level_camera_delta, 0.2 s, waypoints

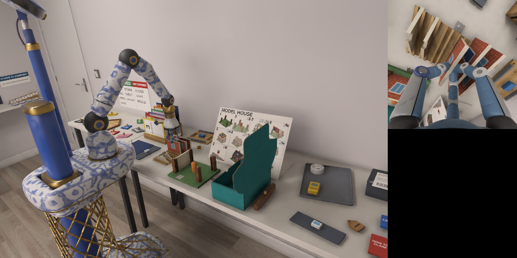R -192 657 1449, -1 100 -1, 66 1 75, 4, tips 0 -13 146, 7 6 144, -6 6 144. Base. Camera 1548, -4 38 92, 99 10 0

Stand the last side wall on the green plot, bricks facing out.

R501470501500500500496t500513493i493491494m507490494 B500500500
